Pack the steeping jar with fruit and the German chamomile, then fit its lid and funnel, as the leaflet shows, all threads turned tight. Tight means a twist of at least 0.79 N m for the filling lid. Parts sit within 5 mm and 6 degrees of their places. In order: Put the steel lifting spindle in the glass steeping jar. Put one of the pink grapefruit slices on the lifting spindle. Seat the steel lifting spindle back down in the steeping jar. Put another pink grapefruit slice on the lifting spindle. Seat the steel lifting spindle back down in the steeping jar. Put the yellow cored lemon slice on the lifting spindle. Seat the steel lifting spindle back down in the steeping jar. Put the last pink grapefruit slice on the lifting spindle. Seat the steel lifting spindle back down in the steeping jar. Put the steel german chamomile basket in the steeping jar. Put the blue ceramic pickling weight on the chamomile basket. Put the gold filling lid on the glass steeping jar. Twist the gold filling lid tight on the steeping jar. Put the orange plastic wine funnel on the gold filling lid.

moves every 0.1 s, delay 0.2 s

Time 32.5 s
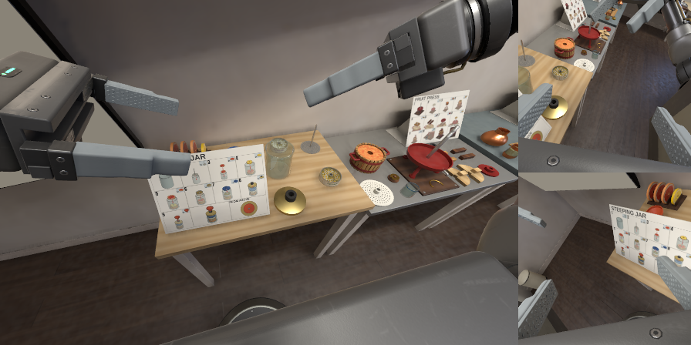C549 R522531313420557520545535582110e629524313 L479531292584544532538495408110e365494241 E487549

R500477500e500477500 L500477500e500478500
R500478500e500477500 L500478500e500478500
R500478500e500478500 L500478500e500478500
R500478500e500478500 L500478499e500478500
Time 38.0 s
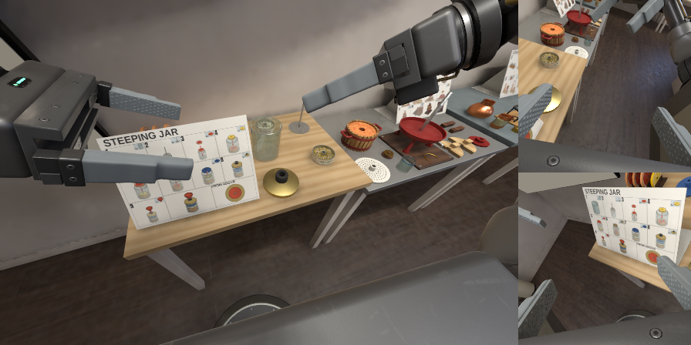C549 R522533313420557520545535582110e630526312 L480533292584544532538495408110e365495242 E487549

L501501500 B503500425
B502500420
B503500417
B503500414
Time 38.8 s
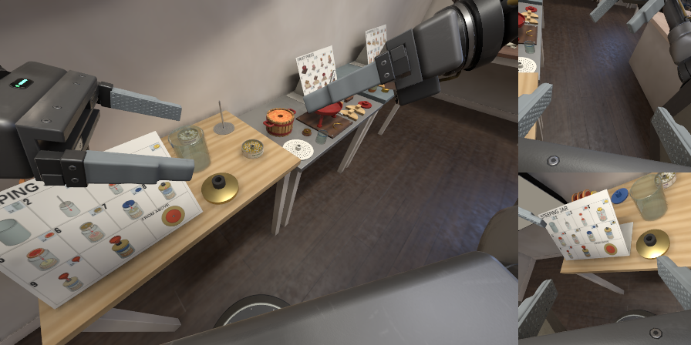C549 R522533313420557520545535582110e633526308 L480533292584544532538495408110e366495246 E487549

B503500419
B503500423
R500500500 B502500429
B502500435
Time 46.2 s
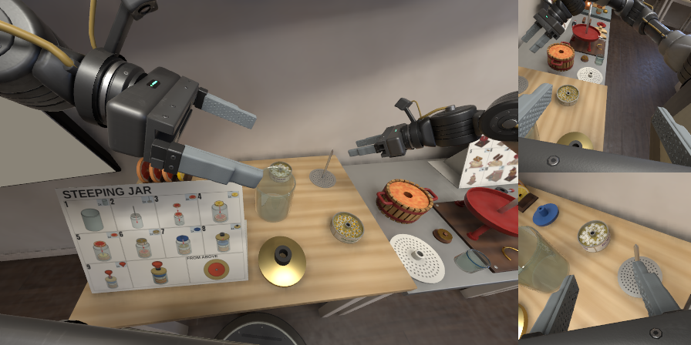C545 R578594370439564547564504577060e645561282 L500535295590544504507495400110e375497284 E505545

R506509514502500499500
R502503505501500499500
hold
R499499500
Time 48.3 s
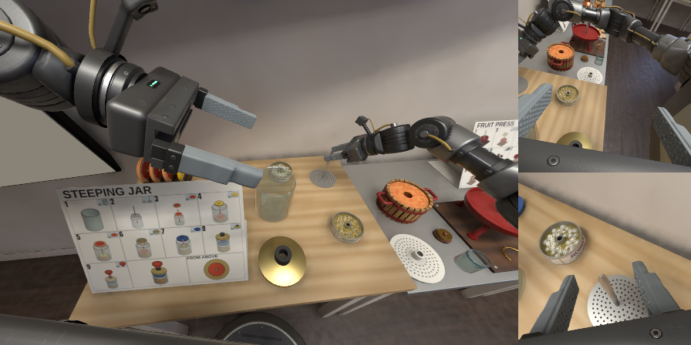C545 R568613386441565548563500578060e633570295 L500535295590544504507495400110e375497284 E505545

R500500500500500500460
R500500499500500500460
hold
hold
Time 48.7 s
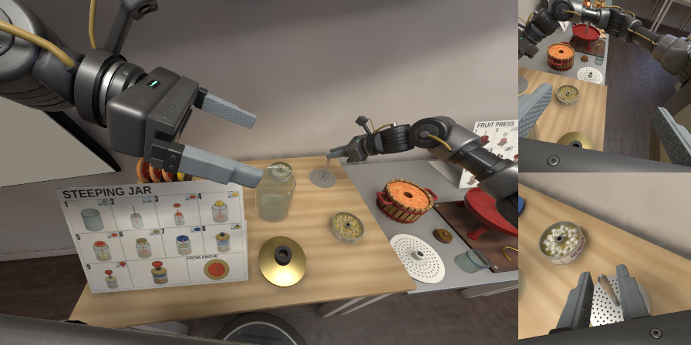C545 R568613386441565548563500578012e633570295 L500535295590544504507495400110e375497284 E505545

R500499500
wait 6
R500499500
hold
hold
R500488499
R499476499
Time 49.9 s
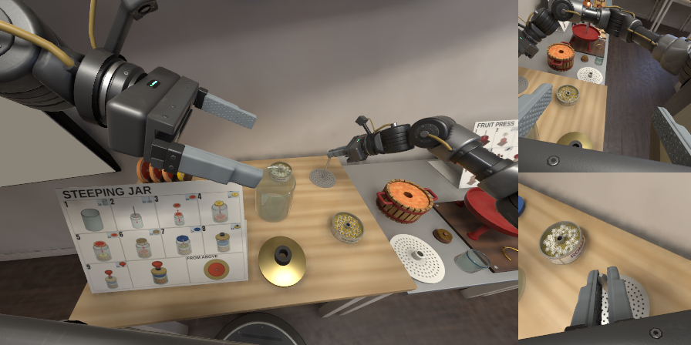C545 R568612386441565548563500578008e633569295 L500535295590544504507495400110e375497284 E505545

R496460497
R492451495500499500500
R486445491500498500500
R479447486500497500500
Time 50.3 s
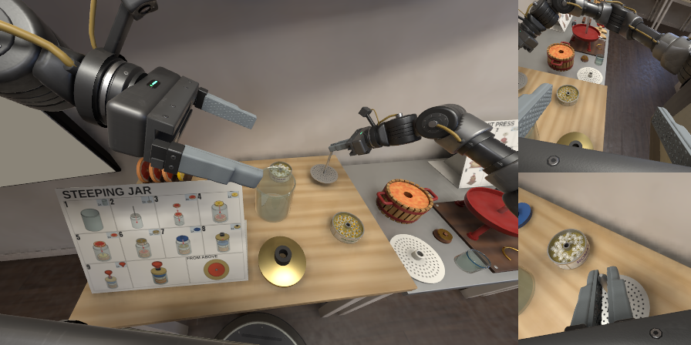C545 R567600385441565548563500578008e633563296 L500535295590544504507495400110e375497284 E505545

R472453482500496500500
R468460479500495500500
R469469480500495501500
R471476481500496500500
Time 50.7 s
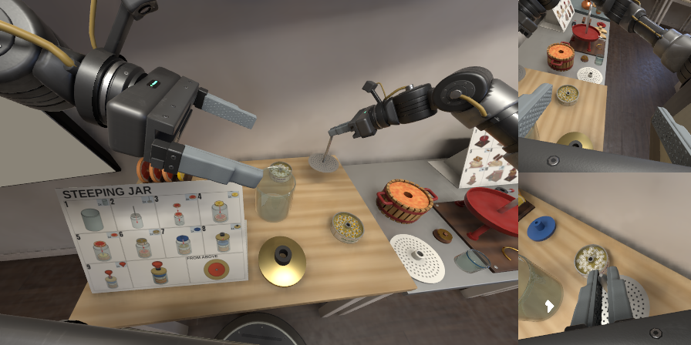C545 R556579378438565544558500581008e631554298 L500535295590544504507495400110e375497284 E505545

R470480480500496500500
R464479476501495500500
R459481472500494501500e491488507
R456484470500494500500
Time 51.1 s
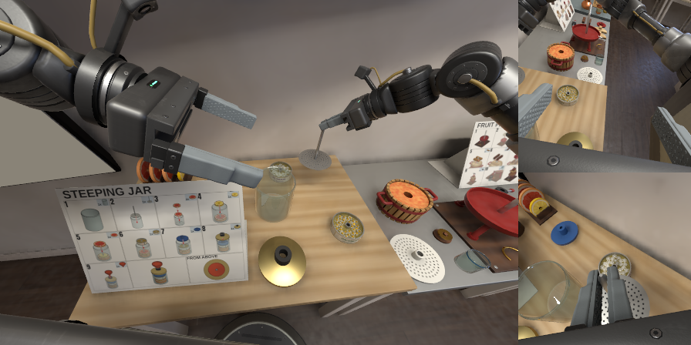C545 R543572369436565541554500584008e628549301 L500535295590544504507495400110e375497284 E505545

R454488470500494500500
R455492470500494500500
R457499471500494500500
R458503472500494500500
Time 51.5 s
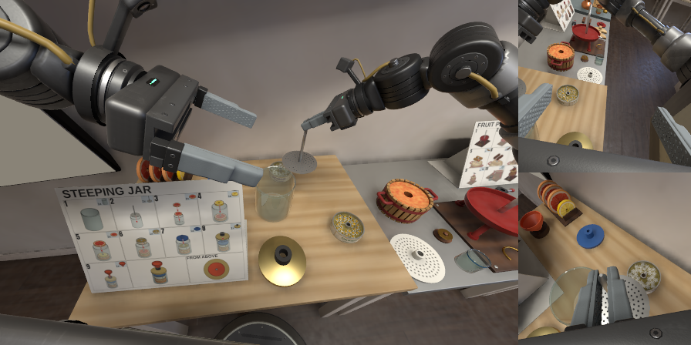C545 R526567358433565536547500588008e623545305 L500534295590544504507495400110e375497284 E505545

R465506476500495500500
R473506482500496500500
R486504490
hold
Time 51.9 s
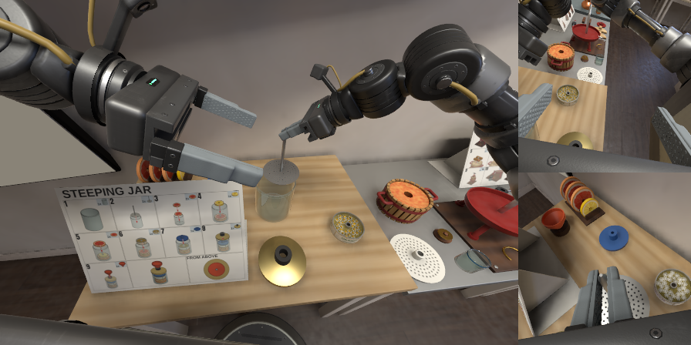C545 R514569350431565532542500591008e616545309 L500534295590544504507495400110e375497284 E505545

R500500500500500501500
hold
hold
R500505499
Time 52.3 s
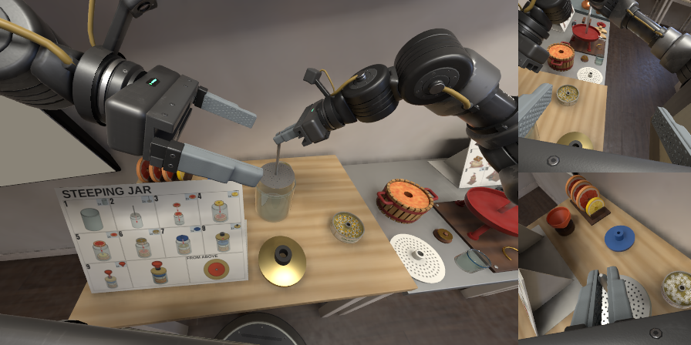C545 R512570349430564531541500591008e615546310 L500534295590544504507495400110e375497284 E505545

R499513498
R499519498
R500522499
R501529500
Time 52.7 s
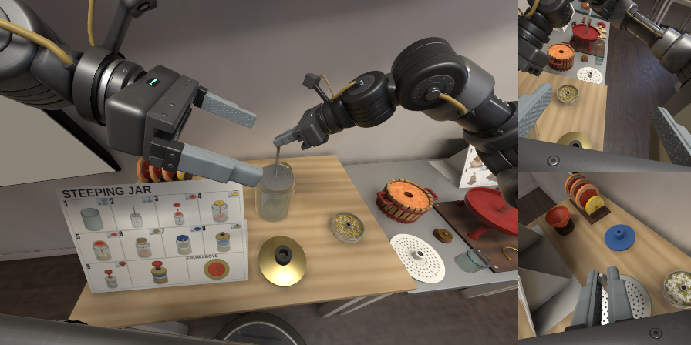C545 R512575348430564531541500591008e615549310 L500534295590544504507495400110e375497284 E505545

R500538500
R500543500
R500547500
R501547499
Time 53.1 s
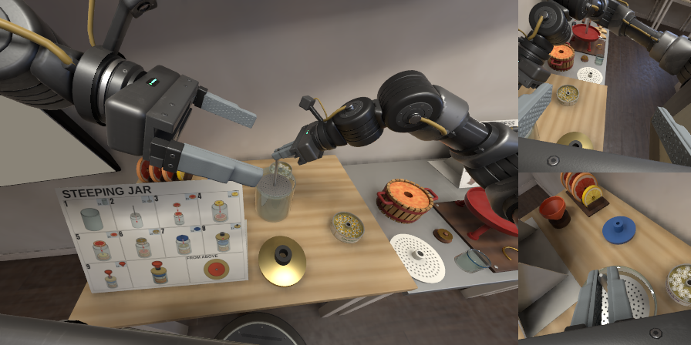C545 R512587349430564531541500591008e617559309 L500534295590544504507495400110e375497284 E505545

R501544499
R501536499
R500526500
R500518500
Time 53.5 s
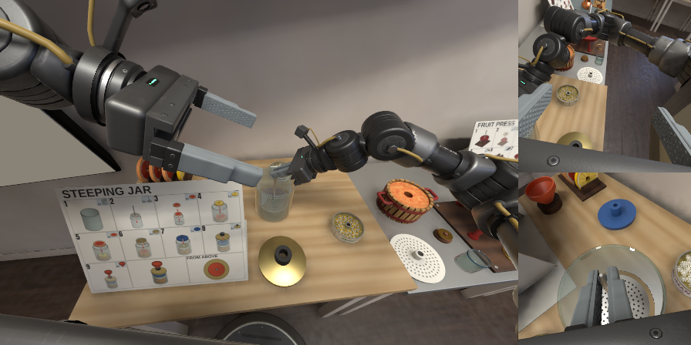C545 R512604348430564531541500591008e617572307 L500534295590544504507495400110e375497283 E505545

R500514499
R500508499
hold
hold
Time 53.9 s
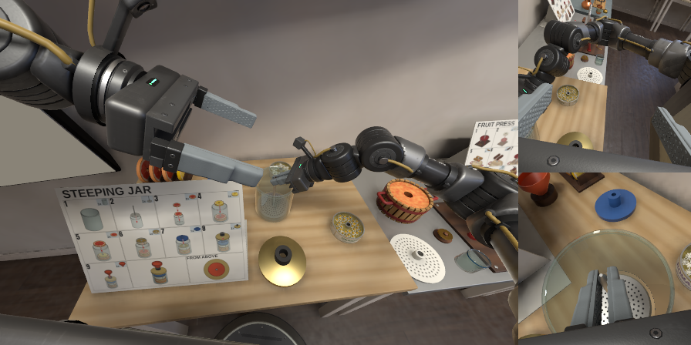C545 R512610348430564531541500591008e618576306 L500534295590544504507495400110e375497283 E505545

hold
R500499500500500500512
hold
hold
hold
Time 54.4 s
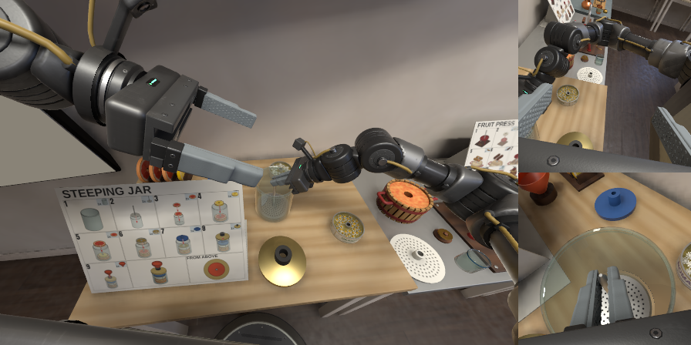C545 R512610348430564531541500591020e618576306 L500534295590544504507495400110e375497284 E505545

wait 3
R502490499500500500504 L494505514503497503500
R506479497 L487511529505494507500
R512466495 L478518543508492511500
R518463491500500501500 L473523549509491513500e498499496
